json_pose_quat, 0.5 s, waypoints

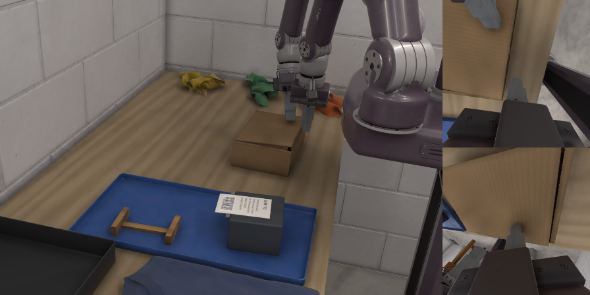R 304 -240 901, -20 37 -91, 0 -93 -38, 0. L 243 -133 927, -2 -12 -99, -100 2 2, 0. Base. Camera 115 1182 1476, 24 -87 -44, -95 -29 6
{"right": {"position": [0.304, -0.240, 0.901], "rotation": [0.192, -0.976, -0.019, 0.099], "gripper": 0.000}, "left": {"position": [0.243, -0.133, 0.927], "rotation": [0.049, 0.701, -0.711, 0.035], "gripper": 0.000}, "base": [0.000, 0.000, 0.000]}

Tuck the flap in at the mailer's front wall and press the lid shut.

{"right": {"position": [0.301, -0.239, 0.885], "rotation": [0.190, -0.977, -0.015, 0.097]}, "left": {"position": [0.243, -0.084, 0.952], "rotation": [0.058, 0.701, -0.711, 0.026]}}
